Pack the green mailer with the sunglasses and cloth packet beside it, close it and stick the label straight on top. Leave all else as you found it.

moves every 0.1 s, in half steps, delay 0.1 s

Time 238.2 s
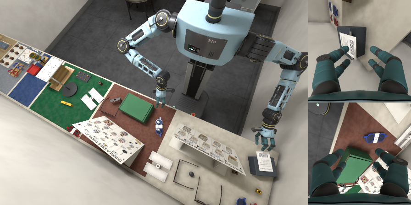C569 R485735341482593467507468406070t518457631i519543631m481543631r481457631e440669410 L649754264495564423504577564046t519531631i519469631m481469631r481531631e667672365

L498514474
L497518460t500495500i500506500r500494500
L497514452t500495500i500506500m500505500r500494500
L499504461t500495500i500506500m500505500r500494500
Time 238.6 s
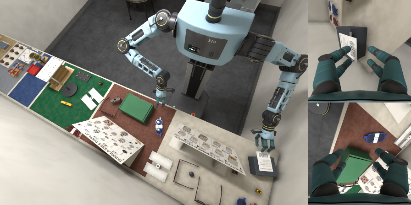C569 R486735341482593467507468406070t518457631i519543631m481543631r481457631e440669410 L649756261495564423504577564037t519526631i519473631m481473631r481527631e666674361

L499498476t500495500i500506500m500505500r500494500
Lt500495500i500506500m500505500r500494500
L500498500t500495500i500506500m500505500r500494500
Lt500495500i500506500m500505500r500494500
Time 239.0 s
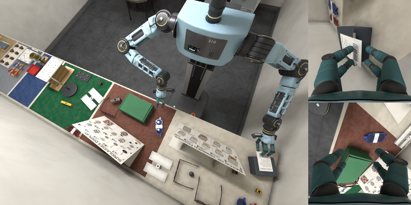C569 R486735341482593467507468406070t518457631i519543631m481543631r481457631e440669410 L649757255495564423504577564024t519520631i519480631m481478631r481520631e665674356

Lt500495500i500506500m500505500r500494500
Lt500495500i500506500m500505500r500494500
Lt500495500i500506500m500505500r500494500
Lt500495500i500506500m500505500r500494500
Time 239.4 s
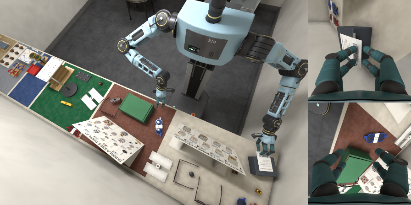C569 R486735341482593467507468406070t518457631i519543631m481543631r481457631e440669410 L649757255495564424504577564010t519513631i519487631m481485631r481512631e665674356

Lt500495500i500506500m500505500r500494500
Lt500495500i500506500m500505500r500495500
Lt500494499i500501499m500505500
Lt500496498i500507497m500504498r500494497
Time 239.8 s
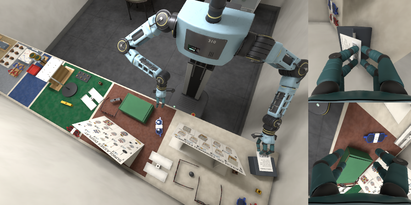C569 R486735341482593467507468406070t518457631i519543631m481543631r481457631e440669410 L649757255495564424504577564002t519509632i519491632m481489631r481507632e665674356

Lt500492496i500515493m500510495r500487493
L499494506t500489494i500523488m500517491r500481489
L499486516t500488494i500523488m500517491r500481489
L499478526r500482490
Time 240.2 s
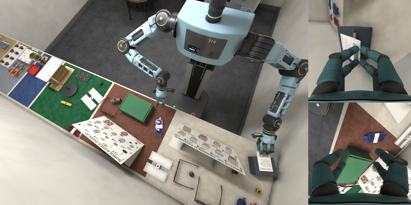C569 R485735341482593467507468406070t518457631i519543631m481543631r481457631e440669410 L649756255495564423504577564000t519506630i519492632m481491630r481505631e665674357

L499472536t500491495i500521489
L501464544i500522488r500484491
L502460543m500517491e520462530
L502454543
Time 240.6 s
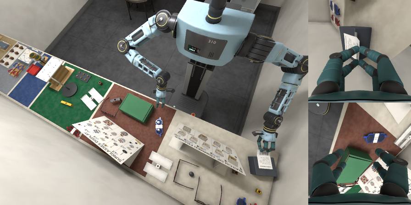C569 R486735341482593467507468406070t518457631i519543631m481543631r481457631e440669410 L649752259495564424504577564000t519505629i519493631m481491630r481503630e667671361

L502448546r500486492
L498444551e511464564
L493442555500502500500e492494590
L473448558500506500500e479514596
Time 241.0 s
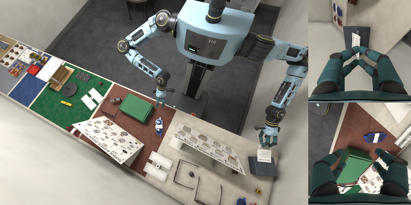C569 R486735341482593467507468405070t518457631i519543631m481543631r481457631e440669410 L649744268495565424504576565000t519505629i519494631m481492630r481503630e670663371

L439460555497514500500e475522584
L407474552497522500500e477520560
L386484548498526501500e481516539
L375488546500528500500
